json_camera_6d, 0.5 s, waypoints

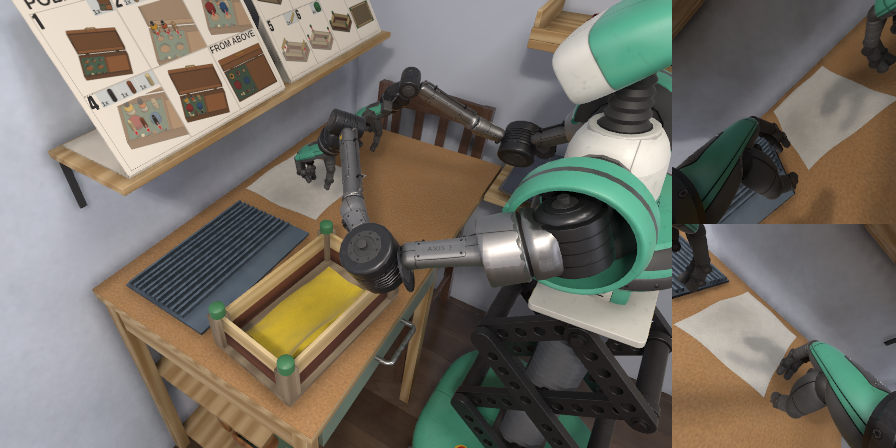R 83 -219 1282, 1 76 65, -89 -30 36, 26, tips 15 26 125, 23 67 125, 7 67 125, -10 40 66, -21 39 60. L -42 -108 1144, 2 77 64, 74 42 -52, 38, tips 14 -20 124, 23 -74 125, 6 -74 125, -10 -41 66, -21 -39 59. Base. Camera 1585, 0 -76 -65
{"right": {"position": [0.083, -0.219, 1.282], "rotation": [-0.462, 0.575, -0.675, -0.887, -0.295, 0.356], "gripper": 0.026, "thumb": [0.015, 0.026, 0.125], "index": [0.023, 0.067, 0.125], "middle": [0.007, 0.067, 0.125], "ring": [-0.010, 0.040, 0.066], "little": [-0.021, 0.039, 0.060]}, "left": {"position": [-0.042, -0.108, 1.144], "rotation": [0.669, -0.485, 0.563, 0.743, 0.418, -0.522], "gripper": 0.038, "thumb": [0.014, -0.020, 0.124], "index": [0.023, -0.074, 0.125], "middle": [0.006, -0.074, 0.125], "ring": [-0.010, -0.041, 0.066], "little": [-0.021, -0.039, 0.059]}, "base": [0.000, 0.000, 0.000]}

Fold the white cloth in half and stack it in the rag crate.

{"right": {"position": [0.084, -0.195, 1.303], "rotation": [-0.463, 0.579, -0.671, -0.886, -0.297, 0.356], "gripper": 0.026, "thumb": [0.015, 0.026, 0.124], "index": [0.024, 0.068, 0.125], "middle": [0.007, 0.068, 0.125], "ring": [-0.010, 0.040, 0.066], "little": [-0.021, 0.039, 0.059]}, "left": {"position": [-0.041, -0.082, 1.165], "rotation": [0.669, -0.484, 0.564, 0.743, 0.419, -0.522], "gripper": 0.038, "thumb": [0.015, -0.020, 0.124], "index": [0.023, -0.074, 0.125], "middle": [0.006, -0.074, 0.125], "ring": [-0.010, -0.041, 0.065], "little": [-0.021, -0.040, 0.059]}, "base": [0.000, 0.000, 0.000]}
